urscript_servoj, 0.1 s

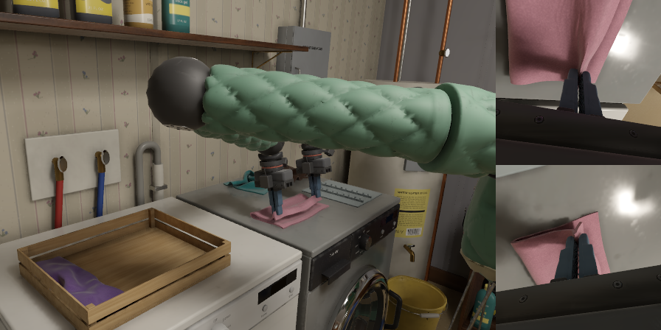R joints 90 40 -101 113 -84 83 -18, 647 -97 41, -21 1 -98, -98 -1 21, 4. L joints 99 40 -113 114 101 -75 -19, 646 118 40, -21 -1 -98, -98 -1 21, 4. Torso joints 655. Base. Camera 35 944 449, 64 -72 -26, -74 -67 4
servoj([1.5661, 0.6929, -1.7672, 1.9795, -1.4607, 1.4411, -0.3130]) # right
rq_move(245) # right
servoj([1.7235, 0.6947, -1.9637, 1.9922, 1.7563, -1.3104, -0.3400]) # left
rq_move(246) # left
set_torso([0.655])
set_base([0.000, 0.000, 0.0000])

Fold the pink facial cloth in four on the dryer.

servoj([1.5597, 0.6917, -1.7702, 1.9783, -1.4662, 1.4375, -0.3137]) # right
rq_move(244) # right
servoj([1.7245, 0.6921, -1.9740, 1.9917, 1.7555, -1.3015, -0.3404]) # left
rq_move(244) # left
set_torso([0.654])
set_base([0.000, 0.000, -0.0001])
